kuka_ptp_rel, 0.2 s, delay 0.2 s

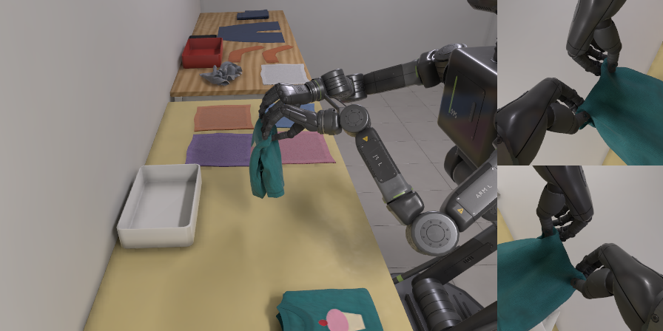R joints 63 30 -57 110 9 -59 31, 602 -54 317, 74 0 -67, 57 53 63, 1, tips 19 41 124, 22 59 127, 3 56 127, -13 48 122, -28 50 109. L joints 51 21 -40 110 8 -61 13, 601 52 317, 75 0 -67, -57 53 -63, 0, tips 21 -43 123, 22 -61 127, 5 -55 126, -13 -49 122, -28 -51 109. Torso joints 302. Base. Camera 661 997 823, 0 -85 -53, -100 2 -3

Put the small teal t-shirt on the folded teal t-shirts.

R: GRIP(0.0)
L: GRIP(0.0)
SET_base({forward 0.0, left 31.3, turn_left 0.00})
